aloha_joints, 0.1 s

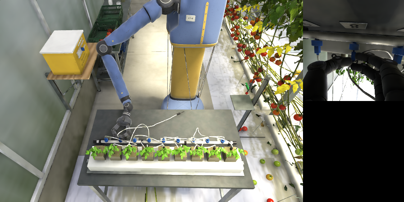R joints 52 57 -112 84 57 -30 -15, 873 -538 860, 99 -10 -11, 10 99 -2, 0, tips 0 -15 158, 15 13 161, -15 3 159. Torso joints 857. Base. Camera 1513 -217 2056, -64 -8 -77, -7 100 -4
[0.909, 0.992, -1.953, 1.459, 0.996, -0.526, -0.255, 0.00, 0.000, -0.015, 0.158, 0.015, 0.013, 0.161, -0.015, 0.003, 0.159, 0.857, 0.000, 0.000, 0.000]

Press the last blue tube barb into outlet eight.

[0.905, 0.973, -1.972, 1.430, 1.005, -0.528, -0.238, 0.00, 0.000, 0.010, 0.140, 0.015, -0.011, 0.145, -0.015, -0.016, 0.145, 0.857, 0.000, 0.000, 0.000]
